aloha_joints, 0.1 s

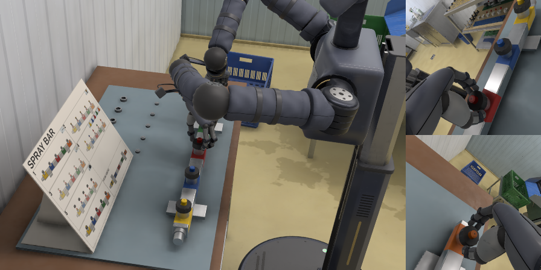R joints 121 13 -131 111 105 -88 171, 439 -152 103, 1 0 -100, 1 -100 0, 39, tips 14 17 125, 24 72 126, 5 71 125, -10 43 56, -22 42 51. L joints 100 23 -108 94 119 -106 -146, 430 135 103, 0 0 -100, 83 -56 0, 40, tips 16 -18 125, 25 -72 126, 7 -73 126, -10 -43 56, -22 -41 51. Torso joints 689. Camera 244 1467 1063, 11 -81 -57, -98 -17 5
[1.739, 0.400, -1.890, 1.634, 2.073, -1.850, -2.547, 0.42, 0.016, -0.018, 0.125, 0.025, -0.072, 0.126, 0.007, -0.073, 0.126, -0.010, -0.043, 0.056, -0.022, -0.041, 0.051, 2.110, 0.230, -2.286, 1.938, 1.830, -1.539, 2.985, 0.41, 0.014, 0.017, 0.125, 0.024, 0.072, 0.126, 0.005, 0.071, 0.125, -0.010, 0.043, 0.056, -0.022, 0.042, 0.051, 0.689]

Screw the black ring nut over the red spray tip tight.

[1.728, 0.445, -1.885, 1.602, 2.162, -1.793, -2.363, 0.46, 0.016, -0.016, 0.125, 0.025, -0.074, 0.126, 0.007, -0.075, 0.126, -0.010, -0.042, 0.056, -0.022, -0.041, 0.052, 2.127, 0.260, -2.280, 2.038, 1.675, -1.504, 2.843, 0.46, 0.014, 0.015, 0.125, 0.024, 0.075, 0.126, 0.005, 0.074, 0.125, -0.010, 0.043, 0.056, -0.021, 0.041, 0.051, 0.689]
